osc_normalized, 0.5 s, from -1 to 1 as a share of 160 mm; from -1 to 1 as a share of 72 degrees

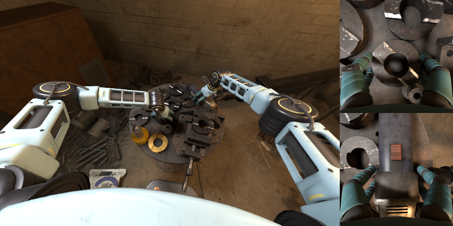R 664 -124 792, 22 17 -96, 55 -83 -2, 84, tips 19 -50 131, 19 50 131, -19 50 131, -19 -50 131. L 503 108 771, 31 -4 -95, -11 -99 0, 96, tips 19 56 131, 19 -57 131, -19 -55 131, -19 54 131. Base. Head 9 54. Camera 127 11 1338, 58 9 -81, 15 -99 0

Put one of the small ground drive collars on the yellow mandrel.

[0.000, -0.002, 0.027, 0.000, 0.000, 0.000, -0.51, 0.000, 0.000, 0.000, 0.000, 0.000, 0.000, 0.000, 0.000, 0.000, 0.000, 0.000, 0.000, -0.001, -0.003, 0.023, 0.000, 0.000, 0.000, -0.35, 0.000, -0.212, -0.006, 0.000, 0.319, -0.030, 0.000, 0.313, -0.033, 0.000, -0.308, -0.044, 0.000, 0.000, 0.000, 0.000, 0.000]
